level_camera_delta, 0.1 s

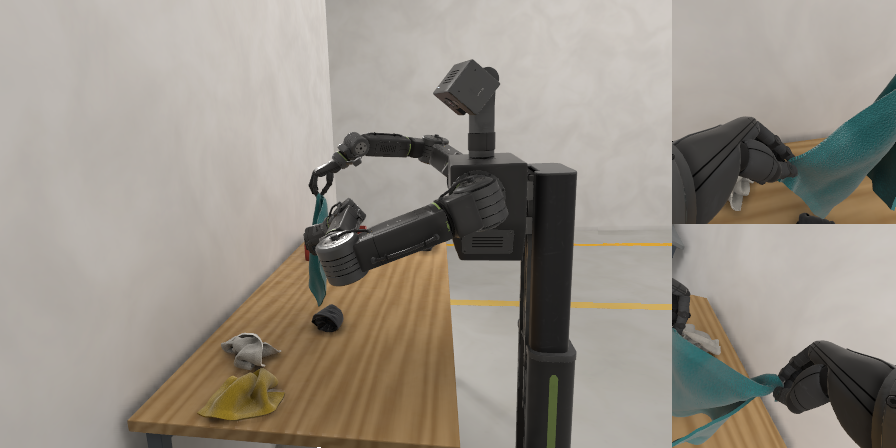R -67 259 1592, -21 98 4, -96 -20 -21, 1, tips 12 35 103, 17 49 105, 4 48 105, -10 43 102, -24 45 92. L -79 381 1408, -3 74 67, 99 9 -6, 0, tips 13 -32 106, 19 -45 106, 4 -43 107, -10 -39 102, -23 -40 92. Base. Camera 676, -1 22 98, 100 6 0

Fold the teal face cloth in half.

R509511504501511499501t502509496i500491497m500499499r500500500l500500500 L500486490488501503500t502479492i499510496m500507496r500500500l500499500
